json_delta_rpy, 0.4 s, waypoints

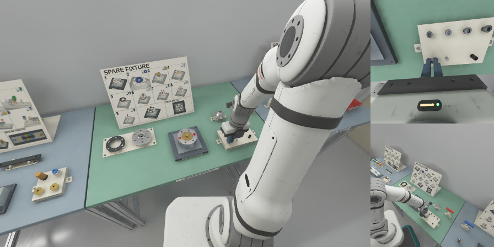R 410 -63 892, 0 0 -100, 29 -96 0, 6. Camera 2 150 1489, 65 0 -76, 0 -100 0

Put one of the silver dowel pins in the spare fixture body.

{"arm": {"position": {"x": 0.0, "y": 40.6, "z": 59.2}, "grip": 0.00}}
